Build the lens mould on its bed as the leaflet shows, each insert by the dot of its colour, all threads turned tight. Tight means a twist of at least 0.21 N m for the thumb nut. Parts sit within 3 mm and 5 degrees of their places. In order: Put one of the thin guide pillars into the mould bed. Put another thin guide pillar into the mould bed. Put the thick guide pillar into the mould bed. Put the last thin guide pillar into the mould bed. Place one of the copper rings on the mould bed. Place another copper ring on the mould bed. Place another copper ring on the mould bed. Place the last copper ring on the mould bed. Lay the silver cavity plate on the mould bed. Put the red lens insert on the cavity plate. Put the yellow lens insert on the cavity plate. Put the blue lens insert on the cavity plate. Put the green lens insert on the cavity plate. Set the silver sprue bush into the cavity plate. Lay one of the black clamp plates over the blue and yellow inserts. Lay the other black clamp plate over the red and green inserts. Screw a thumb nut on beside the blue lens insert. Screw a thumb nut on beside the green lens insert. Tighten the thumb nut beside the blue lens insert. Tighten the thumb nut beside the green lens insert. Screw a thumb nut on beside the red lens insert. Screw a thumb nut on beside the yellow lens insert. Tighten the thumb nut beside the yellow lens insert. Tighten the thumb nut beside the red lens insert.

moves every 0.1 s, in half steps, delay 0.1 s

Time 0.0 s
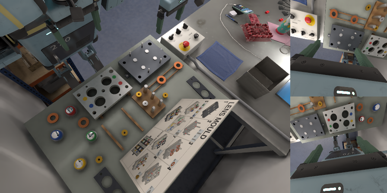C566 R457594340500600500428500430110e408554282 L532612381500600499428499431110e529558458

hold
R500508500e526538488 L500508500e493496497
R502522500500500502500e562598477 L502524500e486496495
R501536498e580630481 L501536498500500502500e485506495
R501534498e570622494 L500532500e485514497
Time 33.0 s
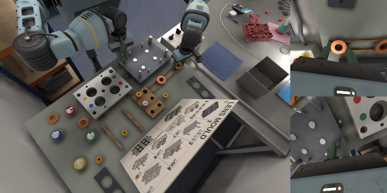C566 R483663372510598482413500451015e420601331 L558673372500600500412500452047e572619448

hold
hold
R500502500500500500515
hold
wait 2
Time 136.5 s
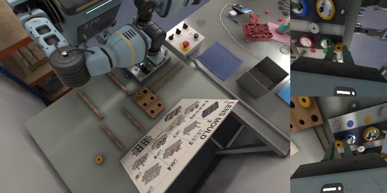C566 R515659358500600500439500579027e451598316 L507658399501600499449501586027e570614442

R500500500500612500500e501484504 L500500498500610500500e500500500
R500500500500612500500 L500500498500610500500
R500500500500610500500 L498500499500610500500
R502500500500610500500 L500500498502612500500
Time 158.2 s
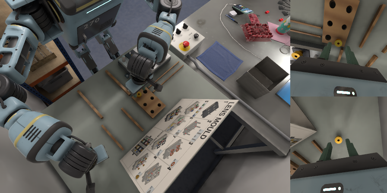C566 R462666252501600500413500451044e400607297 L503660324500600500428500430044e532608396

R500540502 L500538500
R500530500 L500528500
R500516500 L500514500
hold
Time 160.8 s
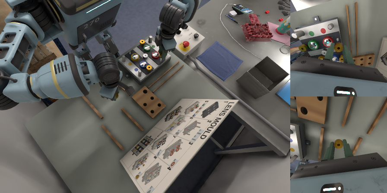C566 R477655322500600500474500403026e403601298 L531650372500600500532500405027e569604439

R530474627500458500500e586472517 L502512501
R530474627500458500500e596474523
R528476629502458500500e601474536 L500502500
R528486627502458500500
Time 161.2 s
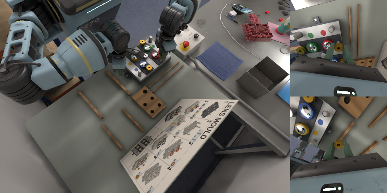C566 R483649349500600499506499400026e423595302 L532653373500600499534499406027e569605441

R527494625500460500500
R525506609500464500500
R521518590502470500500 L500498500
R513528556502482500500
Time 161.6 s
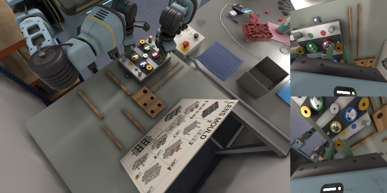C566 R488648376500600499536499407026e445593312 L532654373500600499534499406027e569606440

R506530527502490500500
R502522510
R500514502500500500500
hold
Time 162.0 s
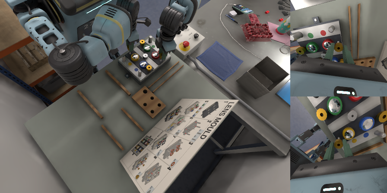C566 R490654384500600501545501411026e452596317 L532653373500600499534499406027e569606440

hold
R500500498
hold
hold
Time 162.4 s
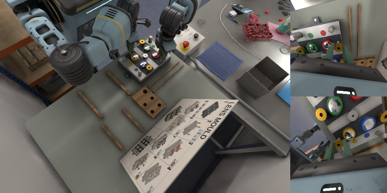C566 R490655384500600500544500410026e452597317 L532653373500600499534499406027e569606441

hold
R501504498501500498500 L500504500
R501510498501500496500 L498510500
R500512498 L498512500
R500512498e497500497 L500512500
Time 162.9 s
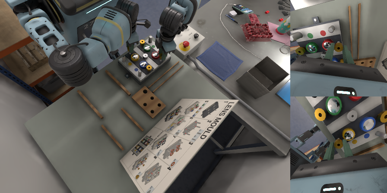C566 R490656384502600501544500410026e451597316 L532654373500600499534499406027e569606440

R500514500 L502514500
R500514500500500500500 L500514500
R500508500 L500508500
hold
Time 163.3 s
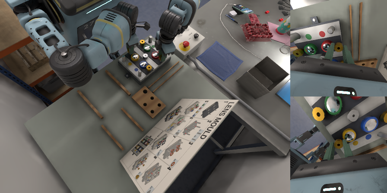C566 R490659384502600501544500410026e451598316 L532657373500600499534499406027e569608441

hold
R500502498500546500500 L500502500502546500500
R500502498502592501500 L500502500502592500500e500498500
R500502498502610501500 L500502500502608500500
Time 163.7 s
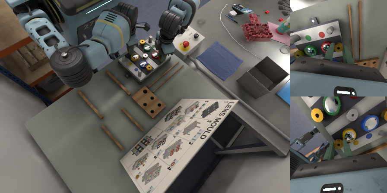C566 R490659384502600501532501405026e451598316 L532657373500600499521499402027e569608440

R500502498502612501500e498486500 L500502500502610500500
R501502498504612501500 L500502500502612500500
R501502498504610501500 L500502500502610500500e500500500
R501502498504612501500 L500502500502612500500
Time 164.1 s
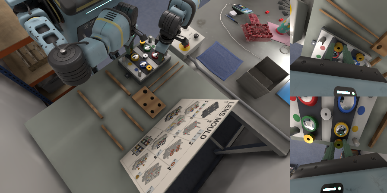C566 R490659384502600501452502412026e451596316 L532658373501600499443500418027e569609440

R500502500504610501500 L500502500502610500500
R500502500504610501500e498486500 L500502500502610500500e500500498
R500502500504610501500 L500502500501610498500
R500500500504612501500 L500502500500612498500
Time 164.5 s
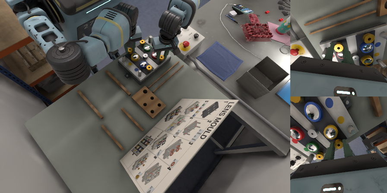C566 R490659383502600501403502477025e451593317 L532658373500600499401500487027e569609440

R502500500504610501500 L500502500500610500500e500500500
R502500500502610501500 L500502500500610500500
R502500500502612501500e499482504 L500502500500612500500
R502500500502610501500 L500502500500610500500
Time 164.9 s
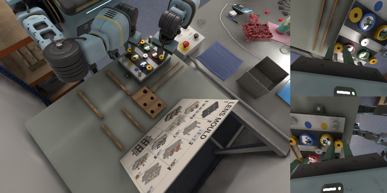C566 R490659384502600502418500557025e451591317 L532658373500600499424501565027e569609441

R502500500502610501500 L500502500500610498500e500500500
R504500499504610501500 L500502500500610498500
R504500499504610501500e497482503 L500502500500610500500
R504500499504612501500 L500502500500612500500
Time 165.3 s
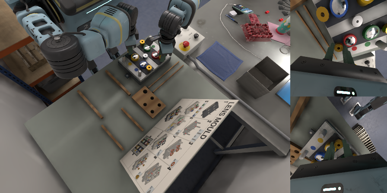C566 R490659384502600501486499599025e450588318 L532658373501600499497501600027e569609441

R504500499504610499500 L500502500500610500500
R504500499504610499500e497480507 L500502500500610500500e500498500
R503500497504610501500 L500502500500610500500
R503500497504612501500 L500502500500612500500
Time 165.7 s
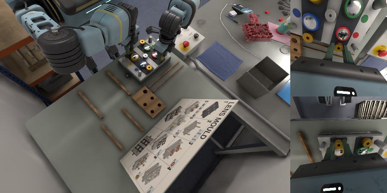C566 R490659384502600501564498577025e450583320 L532658373500600499572501570027e569610441

R503500497504604499500 L500502500502604500500
R503500497502566500500 L500502500502566500500
hold
hold
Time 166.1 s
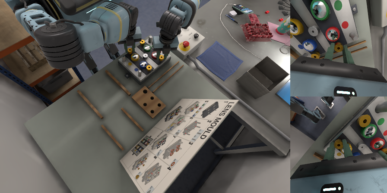C566 R490659384502600502598498518025e450580321 L532658373500600499600501507027e569611441

R501500498500500498500 L500502500500500500500
Re496492499
hold
hold
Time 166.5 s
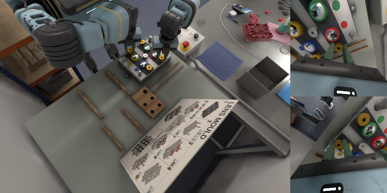C566 R490659384502600502599498516025e450580321 L532658373499600499600501505027e569611441

R503500497500452498510 L500502500500452500510e500492502
R503498497498406499509 L500500500500406500507
R501498498497390497500 L500500500500390500500
R500500500497390497500 L500500500500390500500
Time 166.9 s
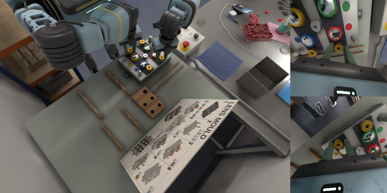C566 R490659383502600502588498548034e450581320 L532658373500600499592501539035e569610441

R500500500497390497500e501516494 L500500500500390500500e502494501
R500500500498390499500 L500500498500390500500
R500500500496388499500 L500498500500388500500
R500500500496390499500 L500498498500390500500
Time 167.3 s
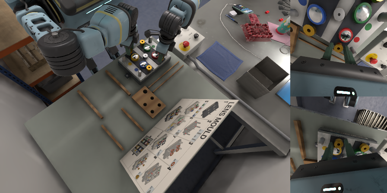C566 R490659384502600502523497597034e450586318 L532658373500600499533501594034e569609441

R500500500498388499500e501514496 L502500500500388500500e500494500
R500500500498388499500 L502502500500388500500
R500500500498390499500 L500500500500390500500
R500502500498390499500e501514498 L500500500500390500500e500498498
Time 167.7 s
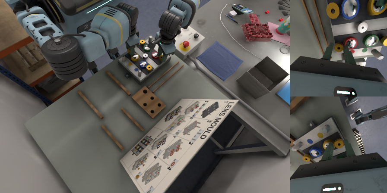C566 R490659383502600502443500582034e450589317 L532658373501600499452501588034e569609441

R500500500498390499500 L500500500500390500500
R498500500498388499500 L500500500500388500500
R500500500498390499500 L500500500500388500500e500496500
R500500500498390499500 L500500500500390500500
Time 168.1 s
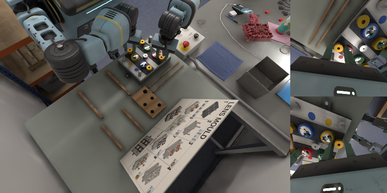C566 R490659384502600502401502513034e451593316 L532658373501600499403501524034e569609440

R500500500496388499500e502504500 L500500500500390500500
R500502500496390499500 L500500500500390500500
R500500500498390499500 L500500500498388500500
R500500500498390499500 L499502502498390500500e500496502
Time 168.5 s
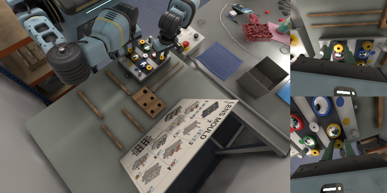C566 R490659383502600501424502436034e451595316 L532658373501600500417501444034e569608440

R500500500498388499500 L500500500500390500500
R500500502498390499500e502504501 L500498500500390500500
R500500500498390499500 L500500500500388500500
R500500500498396499500 L500500500498396500500e500494502
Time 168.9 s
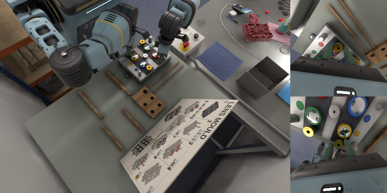C566 R490659384502600502496502400034e451598316 L532658373501600500485500401034e569608440

R500500500498436499500 L500500500498436500500
R500500500498484500483 L500500500500484500483
R500500500500542502500 L500500500500542500500
R500500500502588501500 L500500500500588500500
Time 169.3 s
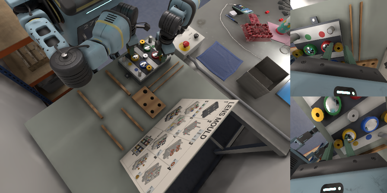C566 R490659384502600501543500410028e451599316 L532658373500600500533500406031e569607440

R500500498502608501500 L500500500500608500500
R500500498502612501500e498486500 L500500500500612500500e500498502
R502500500502612501500 L500500500502612500500
R502500500504610501500 L500500500502610500500
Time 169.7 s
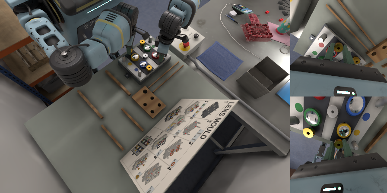C566 R490659384502600501471502404025e451597316 L532658373500600499461500408027e569608441

R502500500504610499500e496486499 L500500500500610500500
R502500500504610499500 L500500500500610500500
R502500500504612499500 L500500500502612500500e500496498
R502500500504610499500 L500500500501610498500
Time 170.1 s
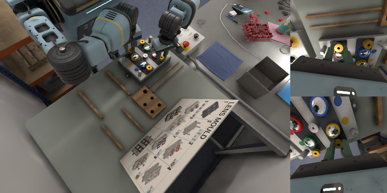C566 R490659384501600501410502457025e451594317 L532658373500600499406500467027e569609440

R502500500504610501500 L500500500500610498500
R502500500504612501500e496484501 L500500500500612500500e500500502
R502500500504612499500 L500500498500610500500
R502500500502610500500 L500500498500610500500
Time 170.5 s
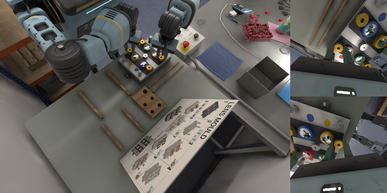C566 R490659384502600502408501538025e451592317 L532658373501600499412501548027e569609440

R502500500502610501500 L500500498500610500500
R502500500504610501490e497482503 L500500500500610500500e500498502
R502500500504610501500 L500500500500612500500
R502500500504610501500 L500500500500612500500
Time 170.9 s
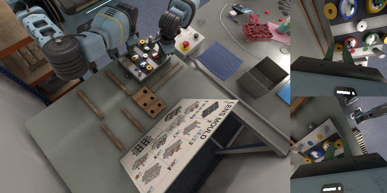C566 R490659384502600501466499594025e451589318 L532658373500600499476501597027e569610441

R502500500504610501500 L500500498500610500500e500498498
R502500500504612501500e497478507 L500500500500610500500
R502500500504610499500 L500500500500610500500
R502500500504610499500 L500500500500612500500
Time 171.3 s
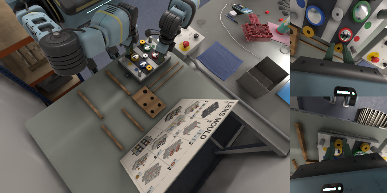C566 R490659384502600501547498588025e451585319 L532658373500600499556501583027e569609441

R502500500506612499500 L500500500500612500500
R502500500506604499500 L500500500500602500500e500498498
R502500500504564499500 L500500500500564500500
R502500500502522500500
